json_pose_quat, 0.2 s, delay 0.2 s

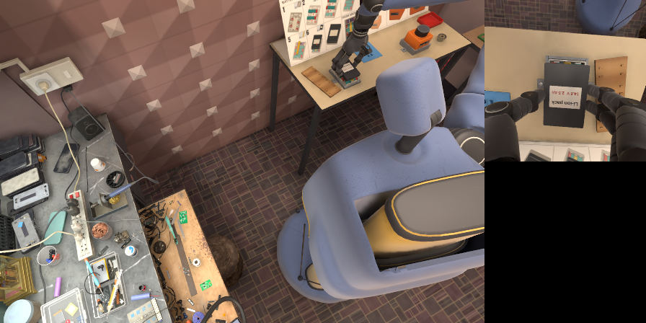R 665 -173 862, 0 1 -100, -27 96 1, 71, tips 0 -47 176, 15 46 177, -15 46 175. Base. Camera -240 435 1849, 47 -4 -88, -18 -98 -6
{"arm": {"position": [0.665, -0.173, 0.862], "rotation": [0.003, -0.135, 0.991, 0.004], "gripper": 0.071, "thumb": [0.000, -0.047, 0.176], "index": [0.015, 0.046, 0.177], "middle": [-0.015, 0.046, 0.175]}, "base": [0.000, 0.000, 0.000]}

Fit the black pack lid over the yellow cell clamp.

{"arm": {"position": [0.661, -0.174, 0.860], "rotation": [-0.026, -0.135, 0.991, 0.000], "gripper": 0.056, "thumb": [0.000, -0.017, 0.169], "index": [0.015, 0.022, 0.173], "middle": [-0.015, 0.021, 0.169]}}
